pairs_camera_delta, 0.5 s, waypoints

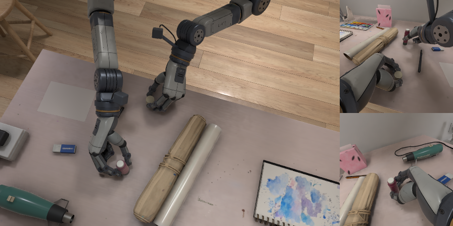R -125 137 718, 50 77 40, -74 62 -28, 20, tips 16 30 124, 23 64 125, 6 64 125, -10 40 65, -21 39 58. L -55 -39 820, -63 44 64, -22 -89 40, 20, tips 15 -28 124, 23 -64 125, 6 -64 125, -10 -40 65, -21 -39 58. Camera 1511, 2 -40 -92

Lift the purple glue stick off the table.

R: position x=+1 y=-40 z=-22 rotation rx=+0.3 ry=-3.0 rz=-5.0 grip=-16 thumb thumb_x=+1 thumb_y=+14 thumb_z=-4 index index_x=-1 index_y=-7 index_z=-2 middle middle_x=+0 middle_y=-7 middle_z=-3 ring ring_x=+0 ring_y=+0 ring_z=-6 little little_x=+1 little_y=+0 little_z=-4 | L: position x=+3 y=-17 z=-56 rotation rx=+2.6 ry=+2.8 rz=+5.2 grip=-16 thumb thumb_x=+2 thumb_y=-14 thumb_z=-4 index index_x=-1 index_y=+6 index_z=-2 middle middle_x=+0 middle_y=+7 middle_z=-2 ring ring_x=+0 ring_y=+0 ring_z=-6 little little_x=+1 little_y=+0 little_z=-4
